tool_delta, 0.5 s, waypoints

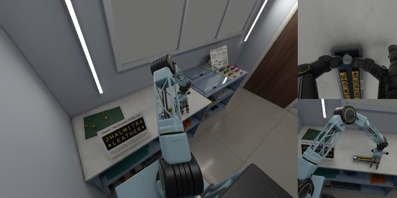R 317 895 841, 0 100 -1, 41 -1 -91, 18, tips 0 -22 158, 30 102 174, 0 20 160, -30 95 176. Base. Camera 1731, 0 69 72, 100 0 0

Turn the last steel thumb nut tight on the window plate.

R501501501507498411504t500498500i500500500m500502500r500500500 B500500500
